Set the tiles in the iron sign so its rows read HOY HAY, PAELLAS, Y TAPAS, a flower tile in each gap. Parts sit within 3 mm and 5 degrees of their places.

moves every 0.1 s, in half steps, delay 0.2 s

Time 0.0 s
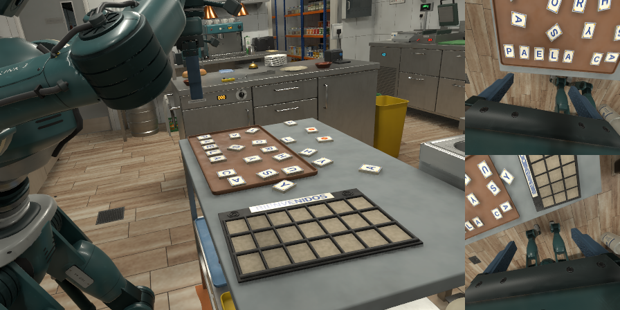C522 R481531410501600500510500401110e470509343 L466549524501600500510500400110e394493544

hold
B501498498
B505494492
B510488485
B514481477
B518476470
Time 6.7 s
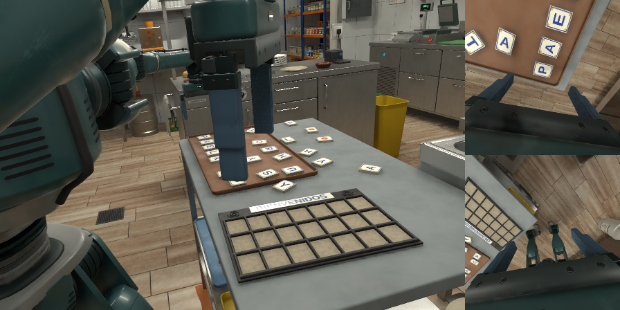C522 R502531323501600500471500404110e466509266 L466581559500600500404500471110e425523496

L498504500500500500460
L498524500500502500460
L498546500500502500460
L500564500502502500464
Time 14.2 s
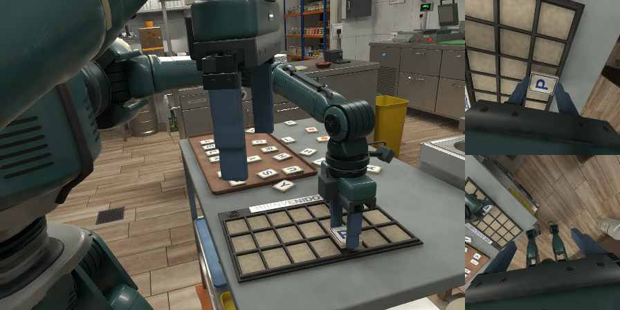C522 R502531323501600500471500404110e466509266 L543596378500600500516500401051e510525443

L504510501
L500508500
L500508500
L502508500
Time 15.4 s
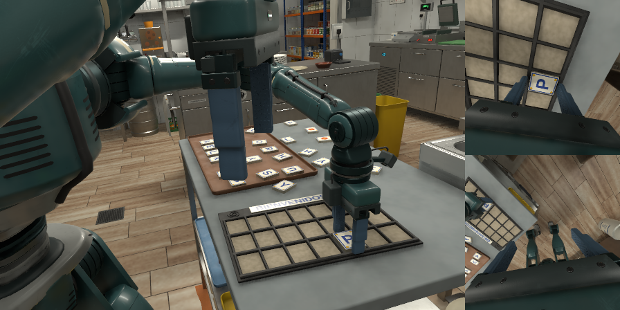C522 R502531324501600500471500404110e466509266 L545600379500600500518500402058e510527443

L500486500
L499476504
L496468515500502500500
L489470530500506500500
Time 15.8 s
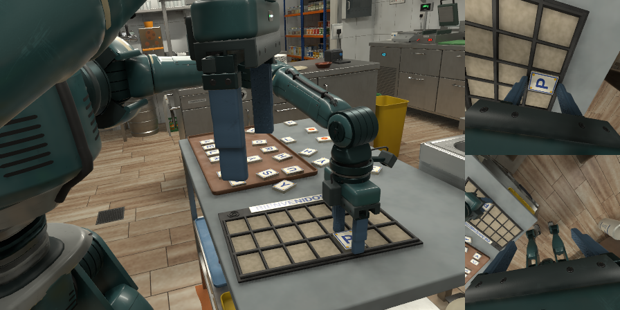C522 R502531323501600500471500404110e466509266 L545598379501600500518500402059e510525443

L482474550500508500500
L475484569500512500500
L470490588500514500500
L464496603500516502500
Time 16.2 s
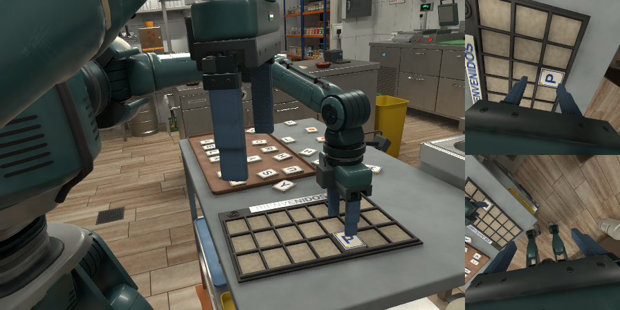C522 R502531323501600500471500404110e466509266 L543592387501600501514500401059e505522453

L460498612500518502500
L457498617500520502500
L455498619500520500500
L457500621500518500500
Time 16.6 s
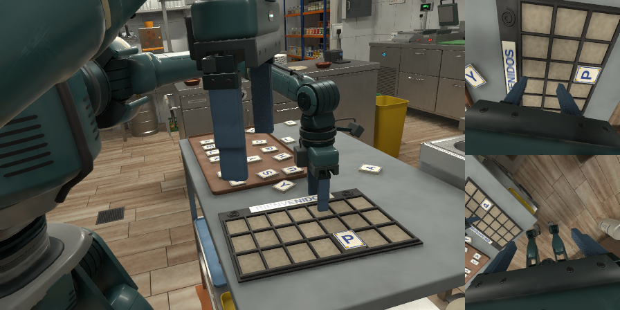C522 R502531323501600500471500404110e466509266 L535592409501600500501500400059e492522473

L457500621500518502500
L457500619500520502500
L457500619500520500500
L457500619502518500500
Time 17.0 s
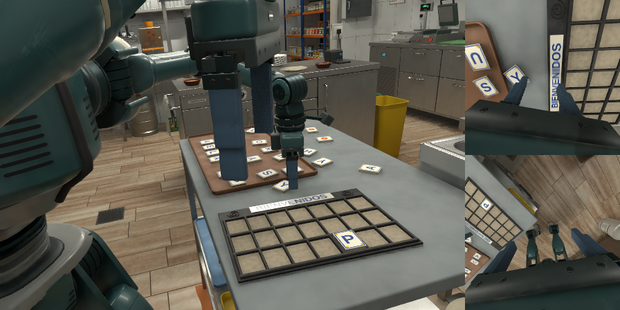C522 R502531323501600500471500404110e466509266 L526591435500600500487500401059e471523489

L457500621502518502500e397510529
L457500621500520502500e402514520
L457498619500520500500e409514513
L457498619500520500500e416508508
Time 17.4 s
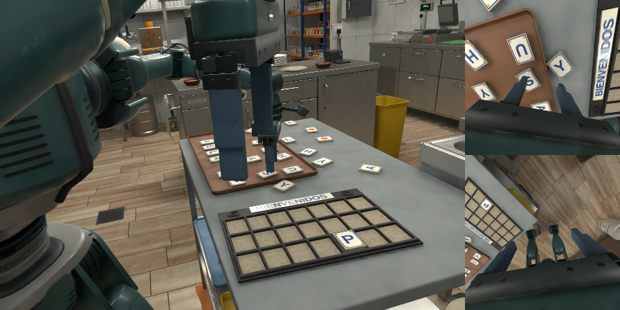C522 R502531323501600500471500404110e466510266 L516592463500600500472500404059e449525496

L457500619502520500500e425508502
L459500620502520500500
L457500621500520502500
L458500614500518502500
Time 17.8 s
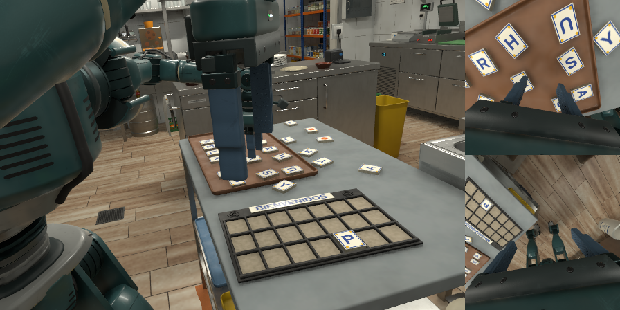C522 R502531323501600500471500404110e466509266 L509591485501600500460500408059e433526497

L461502606502518500500e469502497
L469506592502516500500e479504497
L474512575502512500500e494508499
L479516558502510500500
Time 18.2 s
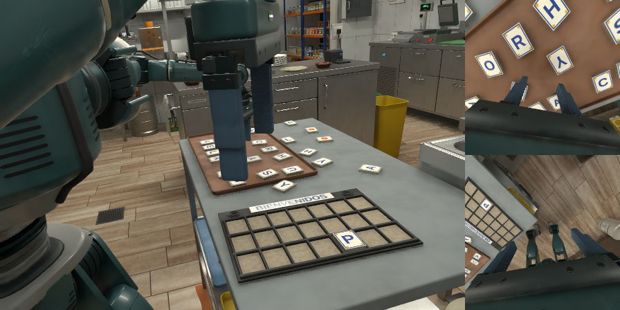C522 R502531323501600500471500404110e466510266 L500592511500600500447500415059e426527496

L485514543
L490512528500504500500
L494508515
L497506507
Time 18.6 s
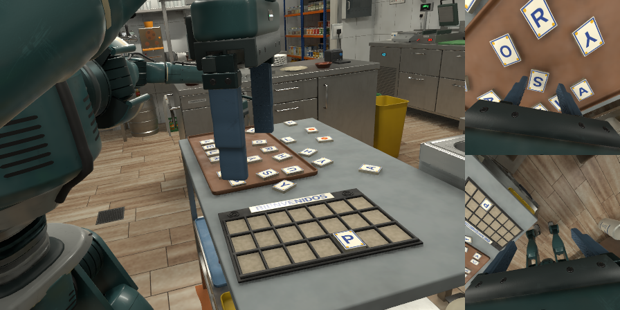C522 R502531323501600500471500404110e466509266 L496595521500600500443500418059e426527496

hold
hold
hold
hold
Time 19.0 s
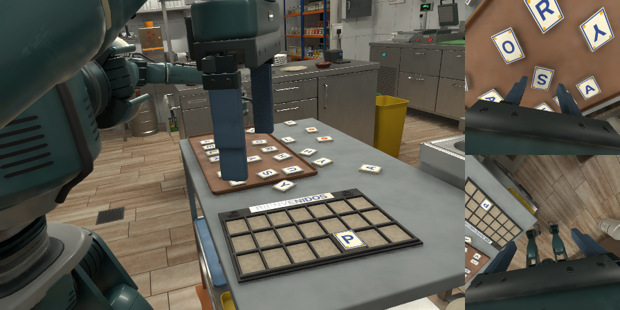C522 R502531323501600500471500404110e466509266 L496596521500600500442500418059e426527496

hold
L500510502500502502493
L500520502
L500522502
L500518500
L500514500
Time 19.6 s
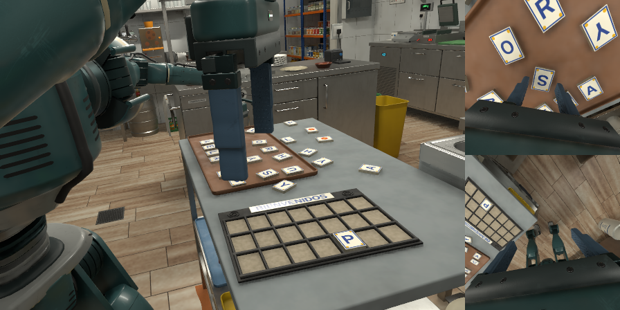C522 R502531323501600500471500404110e466509266 L496598522500600500442500419052e427527496

L500510500
hold
hold
hold
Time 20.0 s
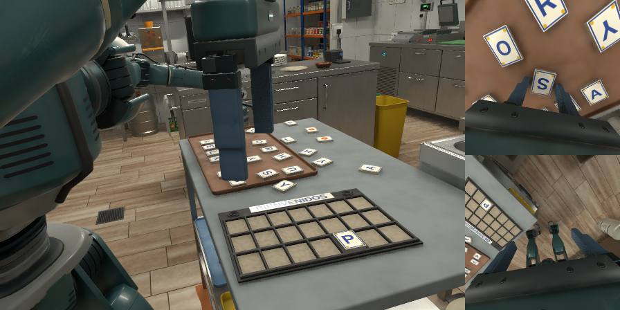C522 R502531323501600500471500404110e466509266 L496601522499600500442500419052e428528496

L500500500500500500460
L500500500500500500460
L500500500500500500460
L500500500500500500460
hold
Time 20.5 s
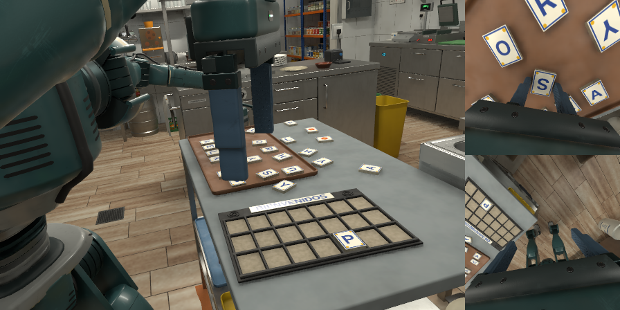C522 R502531323501600500471500404110e466509266 L496601522500600500442500419039e428528496

hold
L500494500
L500482500
L503472495
L508468485500502500500
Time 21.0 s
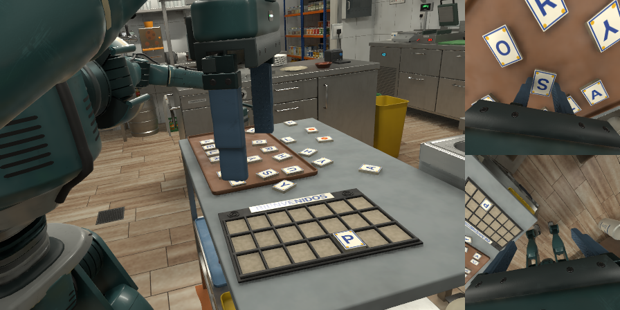C522 R502531324501600500471500404110e466509266 L496600522500600500442500419039e427527496

L517472469500506500500
L526476451500508500500
L537484431500512500500e514500502
L547492415500514502500e525504502
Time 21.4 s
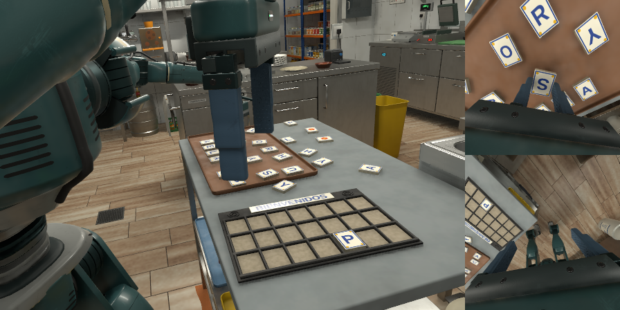C522 R502531324501600499471500404110e466509266 L499594516500600500439500421039e427526496

L554496400500516500500
L559498389498518500500
L560502385498518500500
L562502384498518500500
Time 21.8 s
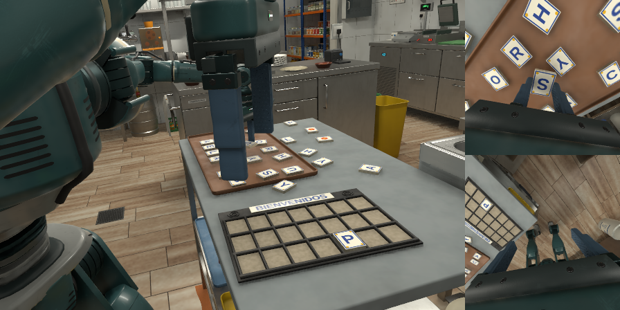C522 R502531324501600499471500404110e466509266 L508592498500600501432501427039e436526497

L562502384500518500500
L563502382500520500500
L561502382500520500500
L562500384498518500500
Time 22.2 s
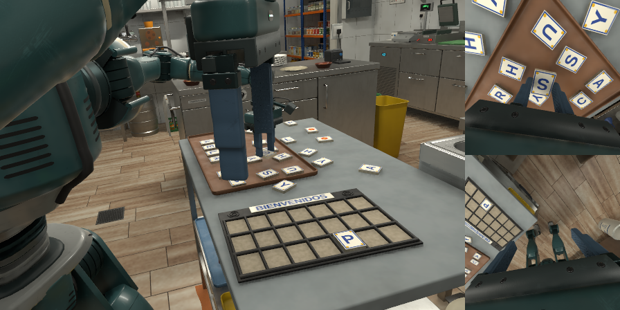C522 R502531324501600499471500404110e466509266 L521593474499600501422500437039e453524495

L562500384498518500500
L562500384500520498500
Re500500500 L562502384500520498500e600490443
L562500384500518498500e596488433
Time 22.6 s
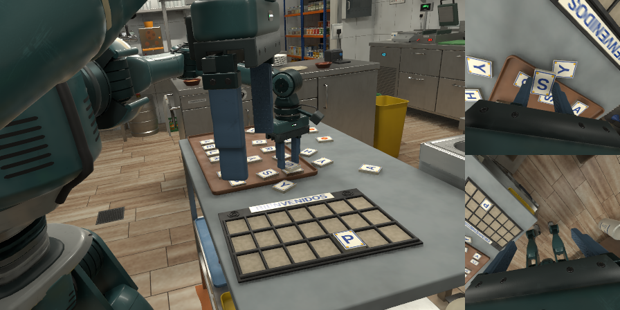C522 R502531324501600499471500404110e466509266 L534593449499600501414499448039e474523487

L564500384500518500500e596492421
L562502384500520500500e587498415
L562502384498520500500
L562500384498518498500
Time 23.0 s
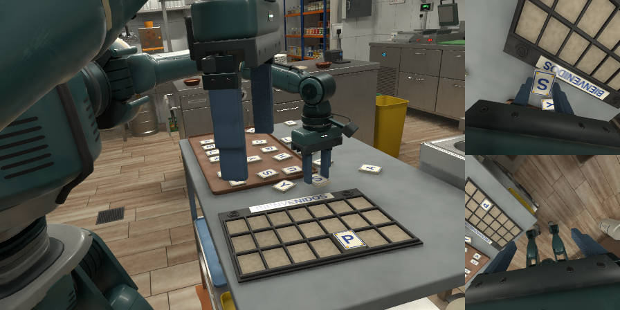C522 R502531323501600499471500404110e466509266 L547593424499600501408500461039e495522470

L560502389500518498500
L556504397500516498500
L548506411500514498500
L539510429500512498500
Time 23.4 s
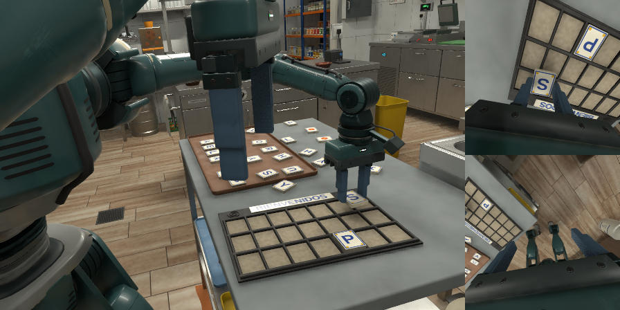C522 R502531323501600499471500404110e466509266 L559593400499600501403500474039e508524448

L530510446500510498500e519504434
L522510462500506498500e512506451
L516508475500504498500e507504466
L508508487e505508481
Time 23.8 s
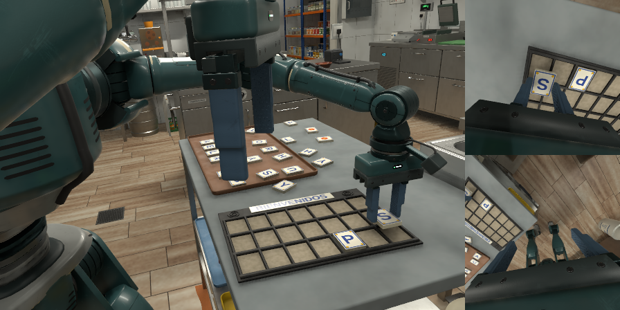C522 R502531323501600499471500404110e466509266 L566595386500600501402500482039e512526434

L505502493e502500489
L502502498e500502498
hold
hold
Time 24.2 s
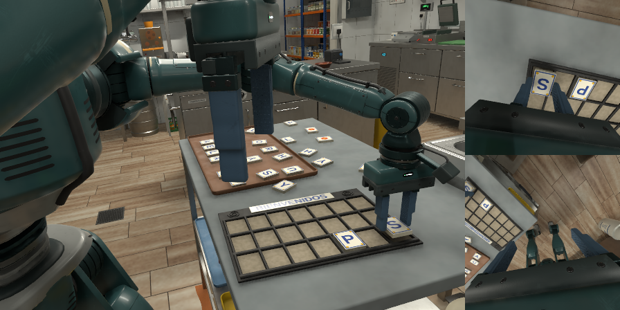C522 R502531324501600500471500404110e466509266 L568596383500600501401500483039e512526431

hold
hold
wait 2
L503504504
L505508505498502500500
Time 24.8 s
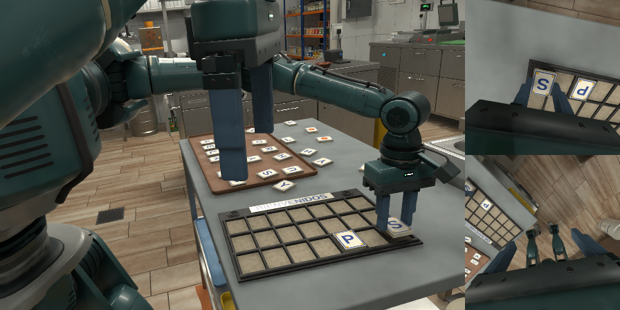C522 R502531323501600500471500404110e466509266 L568596383500600501401500483039e512526431

L505510503
L502510502
L498510500
L498510500
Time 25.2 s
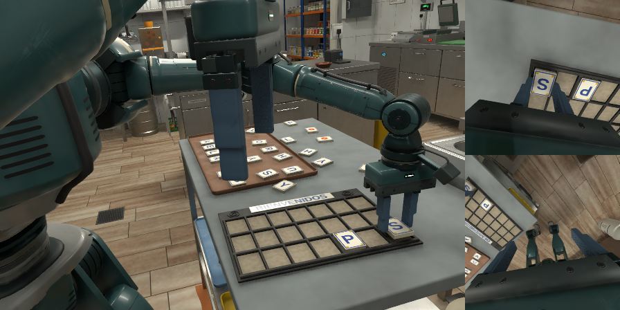C522 R502531323501600500471500404110e466509266 L569598384500600500401500484039e512528431

L500508500
L500506500
hold
L500502500
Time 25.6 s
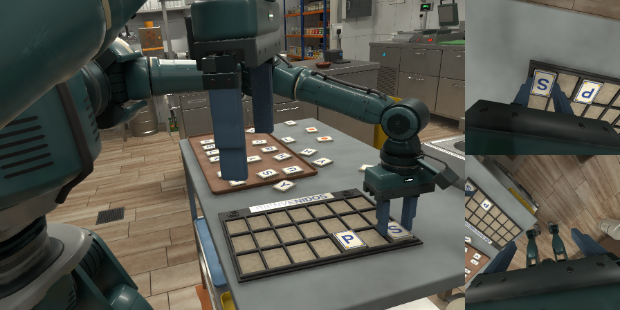C522 R502531323501600500471500404110e466509266 L569600384500600500401500484039e512528431

hold
hold
L500502500500500500514
hold
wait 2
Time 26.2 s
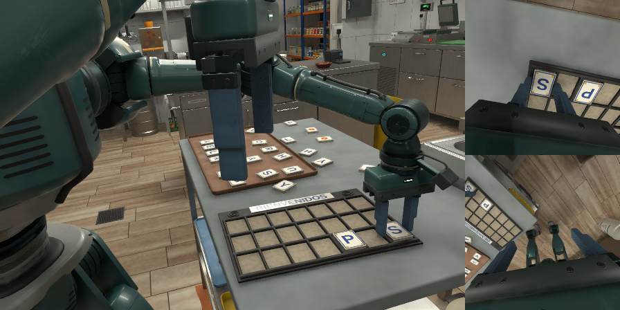C522 R502531323501600500471500404110e466509266 L569600383500600500401500484052e512528431

L500494500
L500484498
L501474504500496500500
L498470514500490500500
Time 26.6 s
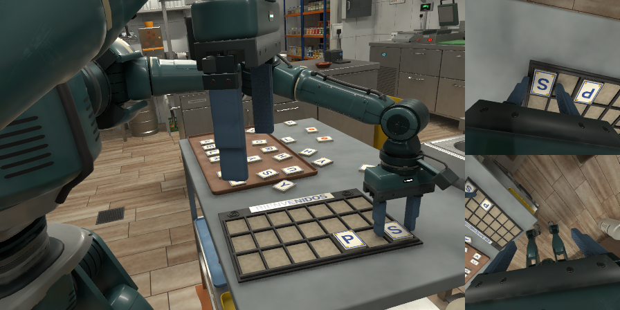C522 R502531323501600500471500404110e466509266 L569599384500600500401500484053e512528431

L497472533500480500500
L494476552500470500500
L491482570500458502500
L488490589500446502500e479484570
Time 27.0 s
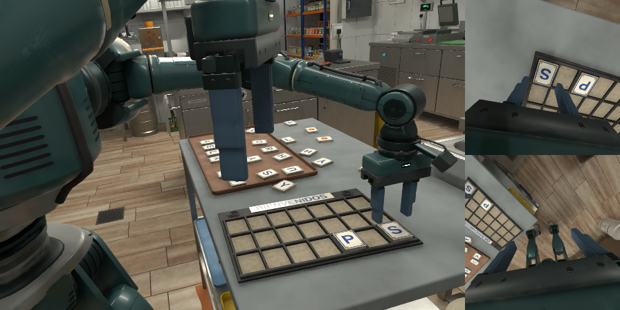C522 R502531323501600500471500404110e466509266 L568593390501600500404501470053e511525438

L489496605500436500500
L487498616500430500500
L486500622502426500500
L484500622502426502500
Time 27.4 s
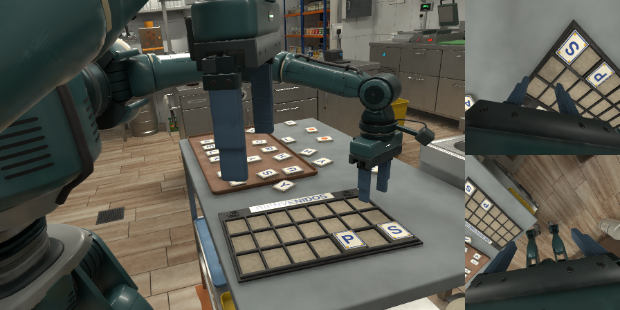C522 R502531323501600500471500404110e466509266 L566591411500600500426500432053e505523454

L484500622500426502500e456496566
L486500622500426500500e457496560
L486498622502426500500e454498552
L486500620502426500500e459502547
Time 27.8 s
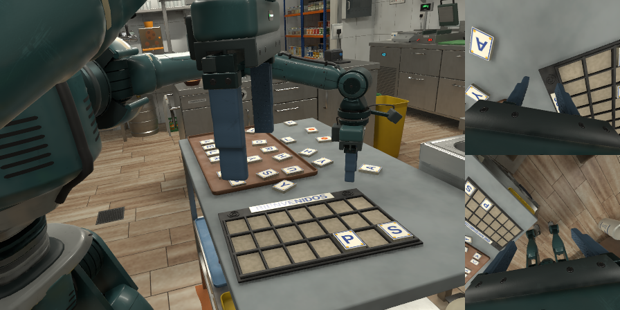C522 R502531324501600500471500404110e466509266 L563591440500600500479500402053e496522468

L487500616502430500500e464502538
L488504608500436500500e471502531
L489510593500444500500e479502522
L490516577500452500500
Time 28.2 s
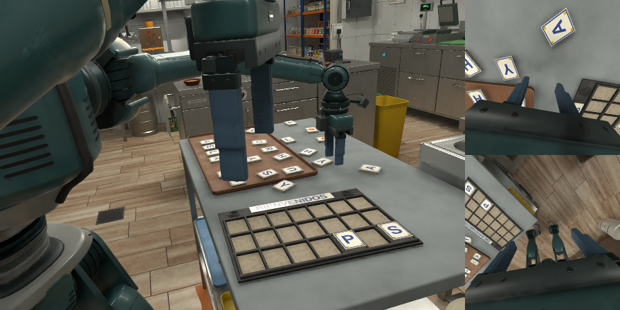C522 R502531323501600500471500404110e466509266 L560592461500600500523500403053e488523476

L494518560502464500500
L495516543502474500500
L496512527500484500500
L499510516500492500500
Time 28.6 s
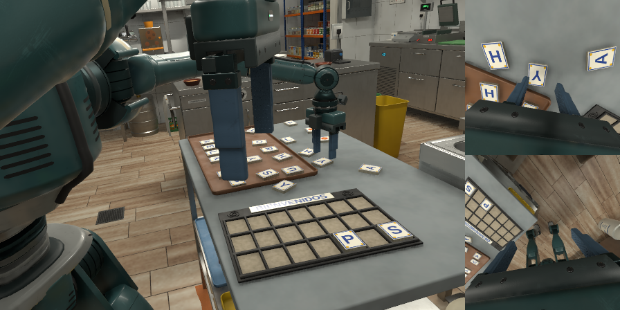C522 R502531324501600500471500404110e466509266 L559595474500600500550500413053e486524478

L499508508500496500500
hold
hold
hold
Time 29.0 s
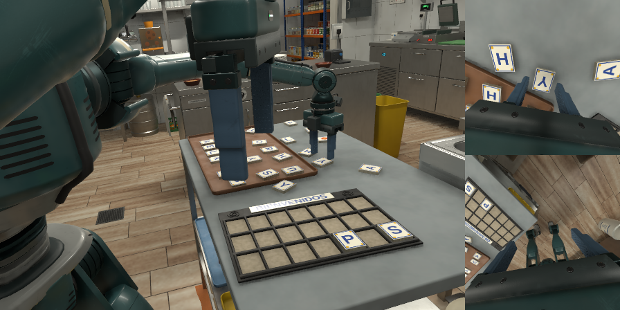C522 R502531323501600500471500404110e466509266 L559597477500600500553500415053e486524479

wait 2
L499508496502500500500
L497516494
L497520494
L498518498
L500512500
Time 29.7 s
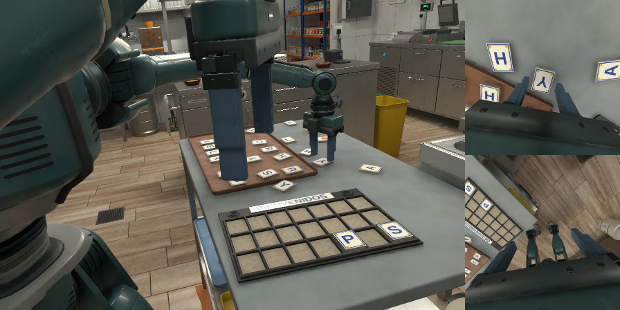C522 R502531323501600500471500404110e466509266 L558599476500600501553500415053e486525478

L500508500
L500506500
hold
hold
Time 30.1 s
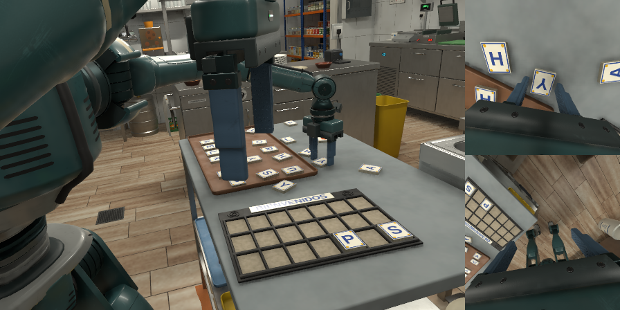C522 R502531323501600500471500404110e466509266 L558602476500600500553500415053e486526478

hold
L500498500500500500460
L500500500500500500460
L500500500500500500460
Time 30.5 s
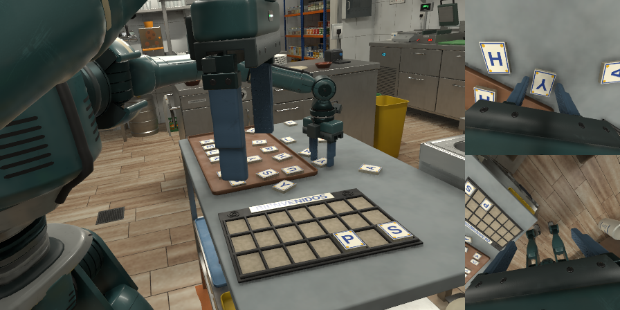C522 R502531323501600500471500404110e466509266 L558602476500600500553500415046e486526478

L500500500500500500460
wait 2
L500494500
L500482500
L501470496500504500500
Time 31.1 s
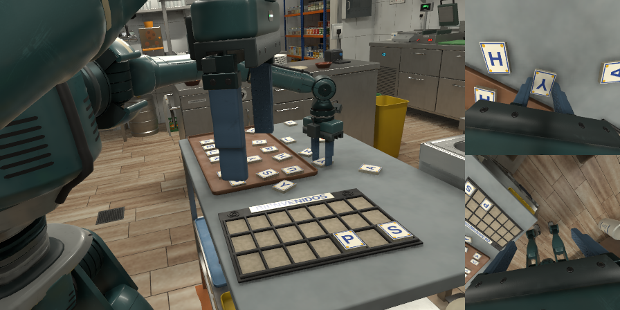C522 R502531323501600500471500404110e466509266 L558601476500600500553500415039e486526478

L502466488500510500500
L502468475500522500500
L504472461500536500500
L507480444498550500500
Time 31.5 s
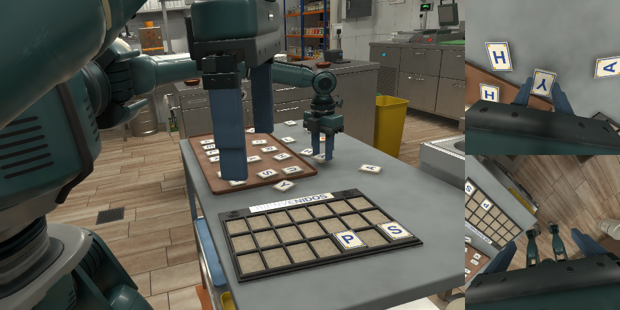C522 R502531323501600500471500404110e466509266 L559596474500600501549501413039e485524479

L508490428498562502500e518492487
L507496418500574502500e523494482
L507498410500582500500e523496478
L509500405498584500500e526498473
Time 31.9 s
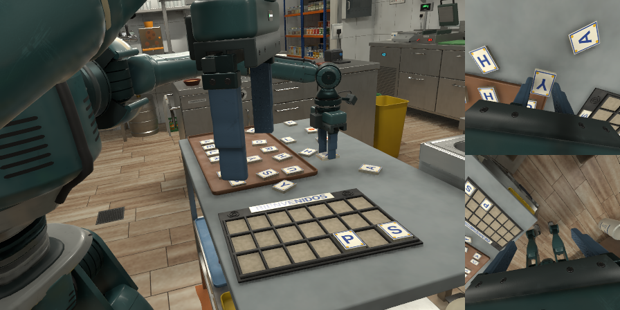C522 R502531324501600499471500404110e466509266 L560592459500600501504501400039e488523476

L511500405498584500500e531498468
L508502403498586500500e533498464
L508502403500586500500e536498460
L509502409500582500500
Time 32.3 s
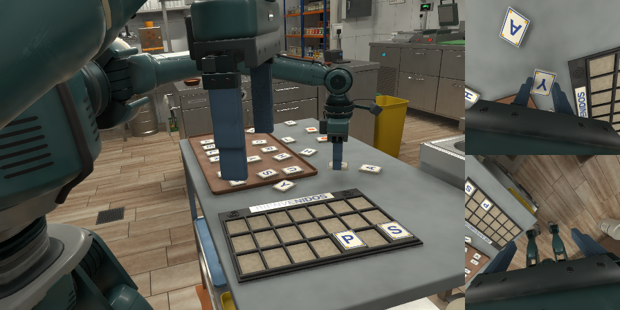C522 R502531324501600499471500404110e466509266 L561592442500600500452500412039e494522470

L508506415498576500500
L506510428498566500500
L506510440498554500500
L505508455500540500500
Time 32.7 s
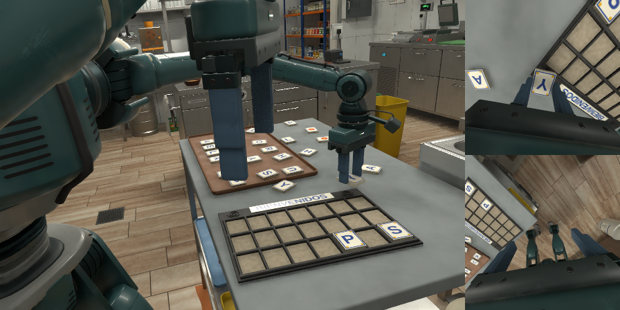C522 R502531323501600499471500404110e466509266 L563593423500600500412500453039e501523461

L502508465500530500500
L502508477500520498500
L502506488500512498500
L499504496
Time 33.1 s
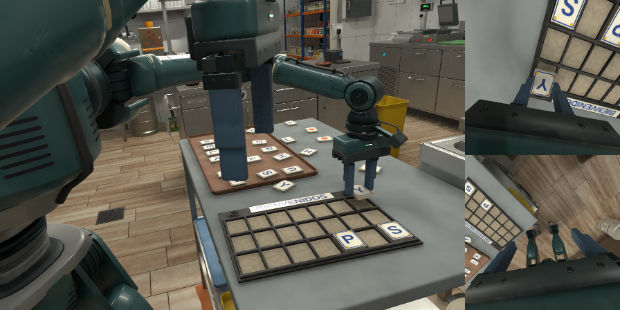C522 R502531323501600499471500404110e466509266 L563595414500600500402500480039e504525457

hold
hold
L500500500
hold
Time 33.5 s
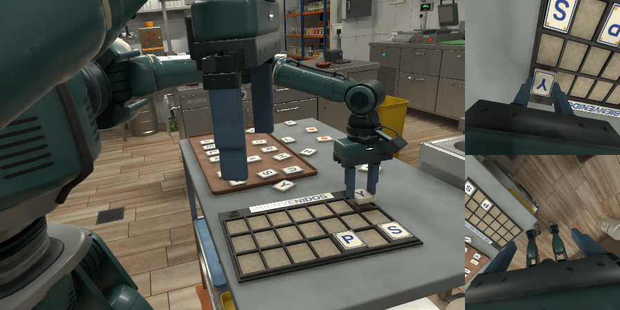C522 R502531323501600500471500404110e466509266 L563595413501600500402501483039e504525457

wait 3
L500508502500500502500
L500514502
L500516502
L500512500
L500508500
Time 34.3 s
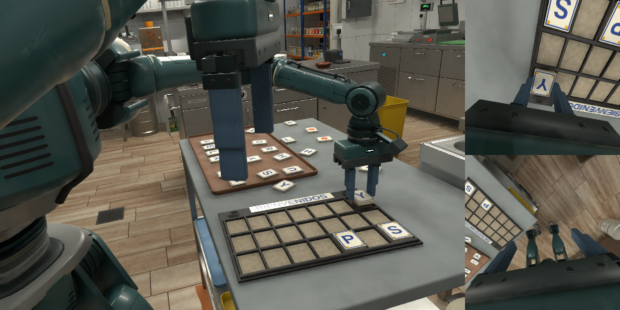C522 R502531323501600500471500404110e466509266 L564597413500600500402500483039e504526456

L500508500e502496498
L500508500
L500508500
hold
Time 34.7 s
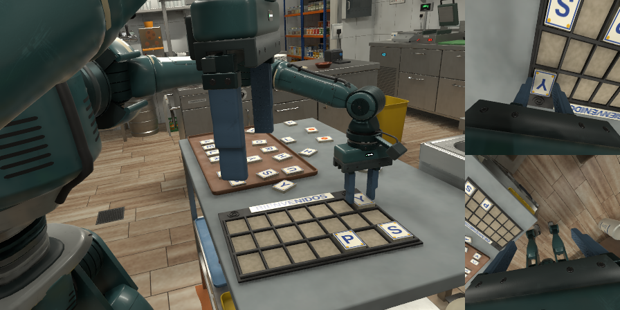C522 R502531324501600500471500404110e466509266 L563599413500600500402500483039e504526455

hold
hold
L500504500500500502514
hold
hold
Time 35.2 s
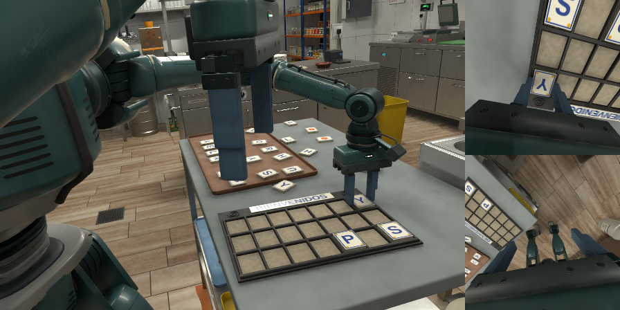C522 R502531323501600500471500404110e466509266 L563600413500600500402500483042e504526456

L500504502500500500500
L500494500
L500482500
L501472504500502500500
